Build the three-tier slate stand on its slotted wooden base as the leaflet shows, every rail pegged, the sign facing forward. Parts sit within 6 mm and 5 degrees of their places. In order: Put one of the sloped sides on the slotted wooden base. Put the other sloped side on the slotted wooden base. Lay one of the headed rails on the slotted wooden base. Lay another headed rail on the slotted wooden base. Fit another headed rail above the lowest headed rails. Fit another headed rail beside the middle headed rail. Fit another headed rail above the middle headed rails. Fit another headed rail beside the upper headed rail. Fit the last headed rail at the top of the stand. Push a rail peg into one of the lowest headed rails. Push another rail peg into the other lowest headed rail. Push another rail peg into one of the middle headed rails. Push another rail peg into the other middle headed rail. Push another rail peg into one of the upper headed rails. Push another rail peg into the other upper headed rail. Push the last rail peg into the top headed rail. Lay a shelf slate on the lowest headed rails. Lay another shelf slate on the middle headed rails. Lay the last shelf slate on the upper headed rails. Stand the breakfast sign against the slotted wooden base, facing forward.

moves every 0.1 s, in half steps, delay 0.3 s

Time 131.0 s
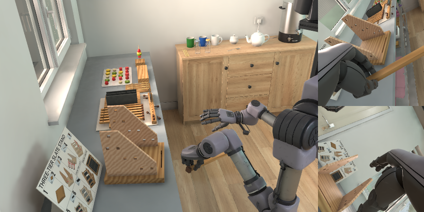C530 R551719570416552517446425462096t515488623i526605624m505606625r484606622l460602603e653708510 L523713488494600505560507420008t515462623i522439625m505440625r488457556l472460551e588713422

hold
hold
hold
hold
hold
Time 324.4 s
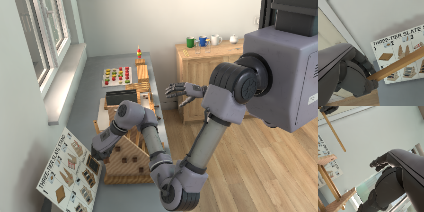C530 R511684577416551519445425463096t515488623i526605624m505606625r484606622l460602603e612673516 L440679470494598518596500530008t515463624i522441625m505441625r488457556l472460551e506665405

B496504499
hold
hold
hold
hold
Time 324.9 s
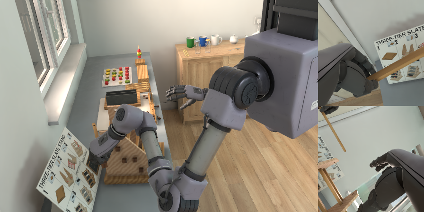C530 R511684571416551520445425464096t515488623i526605624m505606625r484606622l460602603e611673508 L439679466494598518596500529008t515463624i522441625m505441625r488457556l472460551e504665399

hold
L493516495500506500500
L485534488500514500500
L479552477500522500500
L473562475499526502500
L471570474501528503500
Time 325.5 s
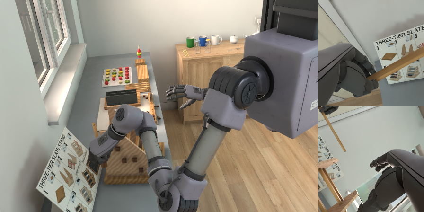C530 R511683572416551520445425464096t515488623i526605624m505606625r484606622l460602603e611673508 L438680466495598518596500527008t515463624i522441625m505441625r488457556l472460551e504664397

L473568477502528501500
L478554479502524501500
L484538485501516503500
L492518493499508502500
L499506497500502500500
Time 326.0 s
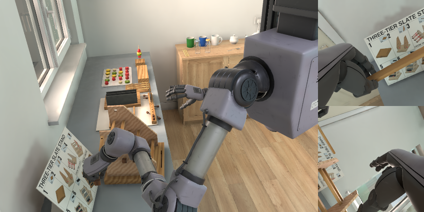C530 R511683571416551519445425464096t515488623i526605624m505606625r484606622l460602603e611673508 L432696460498598518600501505008t515463624i522441625m505441625r488457556l472460551e501654381

L500500500
L500500500
L499500502
L499500513
L500500523
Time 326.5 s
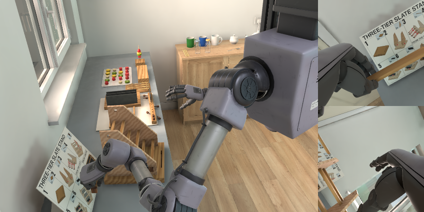C530 R511683571416551520445425464096t515488623i526605624m505606625r484606622l460602603e611673508 L430701458499598518600502497008t515463624i522441625m505441625r488457556l472460551e501651378

L502500533500502500500
L501500530
L502500529
L501500526
L500500517
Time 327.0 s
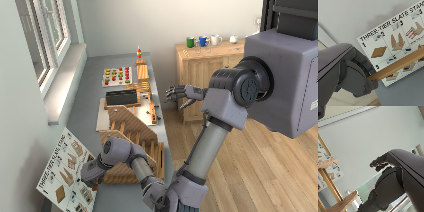C530 R511683571416551520445425464096t515488623i526605624m505606625r484606622l460602603e611673508 L430702462499598518600501497008t515463624i522441625m505441625r488457556l472460551e503657384

L500498506
L500500500499500502500
L500500500
hold
hold
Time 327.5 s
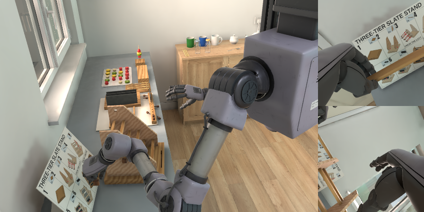C530 R511683571416551520445425464096t515488623i526605624m505606625r484606622l460602603e611673508 L430701467499598518600501497008t515463624i522441625m505441625r488457556l472460551e505662391

L502498507
L502498516502502501500
L501500520
L500500517t504470486m500518490
L500498511
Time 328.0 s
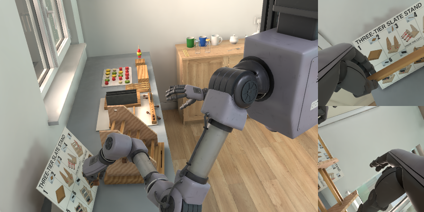C530 R511683571416551520445425464096t515488623i526605624m505606625r484606622l460602603e611673508 L430701467498598518600502496008t515463624i522441625m505441625r488457556l472460551e506663392

hold
hold
hold
L500500494
L499500487
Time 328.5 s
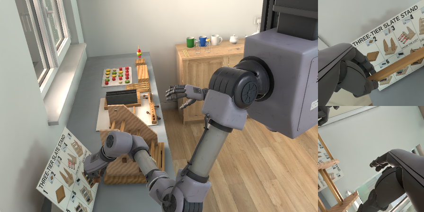C530 R511683571416551520445425464096t515488623i526605624m505606625r484606622l460602603e611673508 L430701471498598519600503496008t515464624i522441625m505441625r488457556l472460551e507665396

L499500485
L499500487
L501500492
L500500496
hold
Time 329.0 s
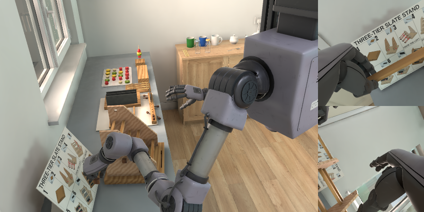C530 R511683571416551519445425464096t515488623i526605624m505606625r484606622l460602603e611673508 L430701468498598519600503496008t515464624i522441625m505441625r488457556l472460551e506663393

hold
L499500497501500498500
L499500497501498496500
L499500497
hold
hold
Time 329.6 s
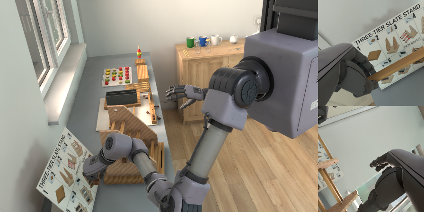C530 R511683571416551520445425464096t515488623i526605624m505606625r484606622l460602603e611673508 L430701467499598519600502496008t515464624i522441625m505441625r488457556l472460551e505662391

hold
L501500509
L502500518499502502500
L500500522
L500500517
L501500509
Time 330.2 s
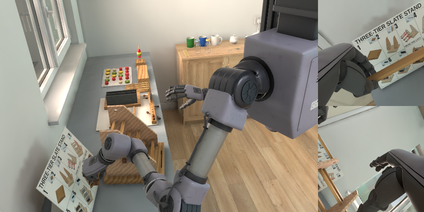C530 R511684571416551520445425464096t515488623i526605624m505606625r484606622l460602603e611673508 L430701468500598519600501496008t515464624i522441625m505441625r488457556l472460551e505662392

hold
hold
hold
L499500525
L499500553
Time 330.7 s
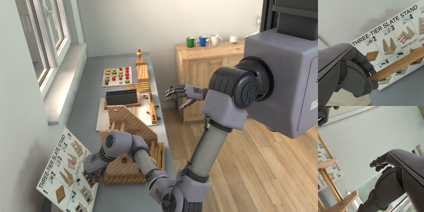C530 R511683571416551520445425464096t515488623i526605624m505606625r484606622l460602603e611673508 L430702471499598519600502496008t515464624i522441625m505441625r488457556l472460551e506665396

L502498580
L501498592
L501498599
L503500600
L503500600
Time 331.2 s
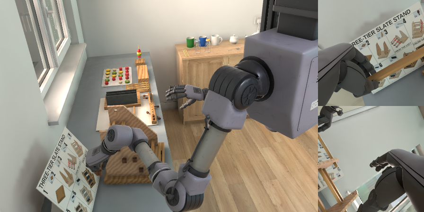C530 R511683571416551520445425464096t515488623i526605624m505606625r484606622l460602603e611673508 L430701481499598519600502496008t515464624i522441625m505441625r488457556l472460551e509670409

L501500599
L501498597
L501498592
L502498580502500501500
L499498558
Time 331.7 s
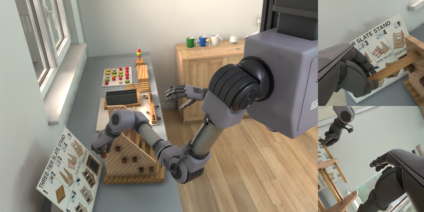C530 R511683571416551520445425464096t515488623i526605624m505606625r484606622l460602603e611673508 L430701510499598519600501496008t515464624i522441625m505441625r488457556l472460551e513671441

L501500530
L501500509
hold
hold
L500500500502500501500
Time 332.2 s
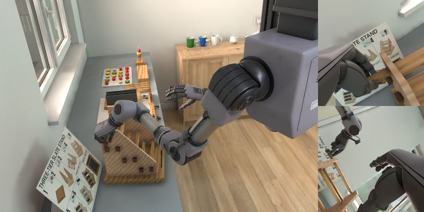C530 R511683571416551520445425464096t515488623i526605624m505606625r484606622l460602603e611673508 L431701525499598519600502496008t515464624i522441625m505441624r488457556l472460551e514666458

hold
hold
L499500502503502499500
L499502502
L498502499502500501500
L500500500
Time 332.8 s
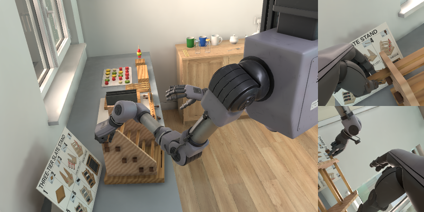C530 R511683571416551520445425464096t515488623i526605624m505606625r484606622l460602603e611673508 L431701525499598520600502496008t515464624i522441625m505441624r488457556l472460551e514666457

hold
hold
L500500506
L499500515
L500498517i498521490m500517491
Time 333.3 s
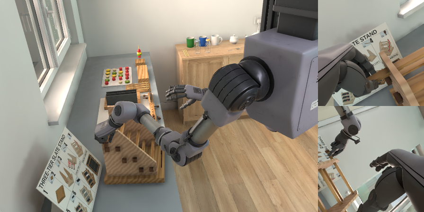C530 R511683571416551520445425464096t515488623i526605624m505606625r484606622l460602603e611673508 L431701525499598521600502495008t515464624i522441625m505441624r488457556l472460551e514666457

L500498517
L501500515
L501498513
L502500507
hold
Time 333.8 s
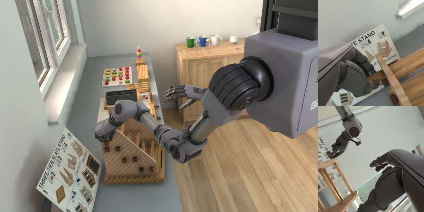C530 R511683571416551520445425464096t515488623i526605624m505606625r484606622l460602603e611673508 L431701528499598521600502495008t515464624i521441625m505441624r488457556l472460551e514665460

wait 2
Lt502484494i499511496m500509496
Lt500499500i500501500m500501500
Lt500501500i500499500m500499500
hold
L500500500t500500499i500499499m500499499
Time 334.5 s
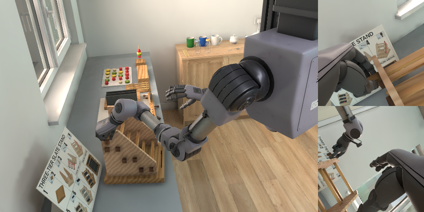C530 R511683571416551520445425464096t515488623i526605624m505606625r484606622l460602603e611673508 L431701530499598521600502495009t515465624i522441625m505441625r488457556l472460551e514664461

Li500499500m500499500
Lt500504500i500495500m500495500
Lt500510500i501491500m500491500r500502505l500501504
Lt500511500i501491500m500491500r500501505
Lt500507500i500495500r500501505l500501504
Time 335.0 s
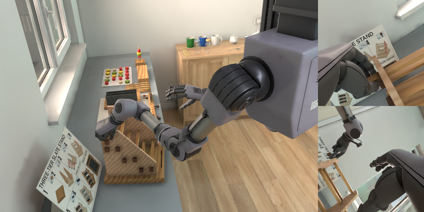C530 R511683571416551520445425464096t515488623i526605624m505606625r484606622l460602603e611673508 L431701530499598521600502495013t515467624i522438625m505439625r488457556l472460551e514664461

Lt500502500r500501505l500501504
Lr500501505l500501504
Lr500501504l500501504
hold
L500500489498500499500l500501501
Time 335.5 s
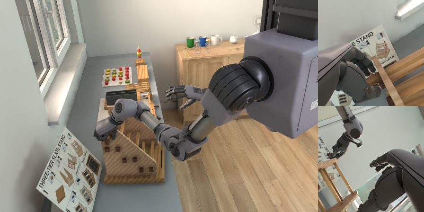C530 R511683571416551520445425464096t515488623i526605624m505606625r484606622l460602603e611673508 L431701530499598521600502495033t515477624i523430625m505429625r489459563l473461556e514664461

L499500470494498498500
L500502451493496497500
L501502441491496496500
L512500451490496498500
L529500475
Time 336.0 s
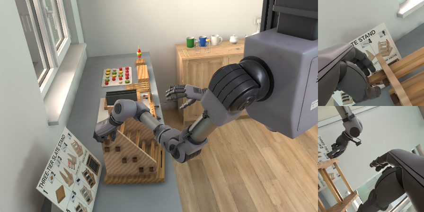C530 R511683571416551519445425464096t515488623i526605624m505606625r484606622l460602603e611673508 L431701526500598519600501496032t515477624i523430625m505429625r489460566l473463559e514665460

L534500500
L521500523
L505500536
L501498537
L500500528
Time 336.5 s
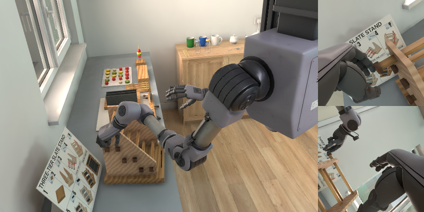C530 R511684571416551519445425464096t515488623i526605624m505606625r484606622l460602603e611673508 L436702518500599514600500498032t515477624i523430625m505429625r489460566l473463559e517669454

L500500523
L500500517
hold
hold
hold
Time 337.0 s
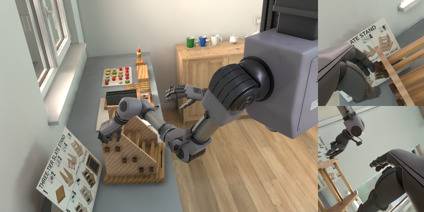C530 R511683571416551520445425464096t515488623i526605624m505606625r484606622l460602603e611673508 L436701527500599514600500498032t515477624i523430625m505429625r489460566l473463559e518666461

hold
L499494485
L499486470
L499470459
L499458457
L498458465
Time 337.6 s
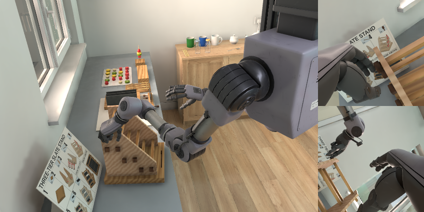C530 R511683572416551520445425464096t515488623i526605624m505606625r484606622l460602603e611673508 L436701526500599514600500498032t515477624i523430625m505429625r489460566l473463559e518666461

L500470477
L500484489
hold
L500498500
hold
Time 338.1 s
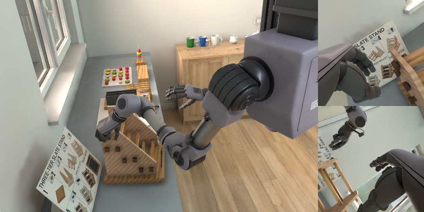C530 R511683571416551519445425464096t515488623i526605624m505606625r484606622l460602603e611673508 L436692517500599514600500498032t515477624i523430625m505429625r489460566l473463559e517669454

L500500500
Lt500504501i501495502m500504498
Lt500514502i502484503m500516487
Lt500526501i503473501m500524471
Lt500530498i503472498m500522457
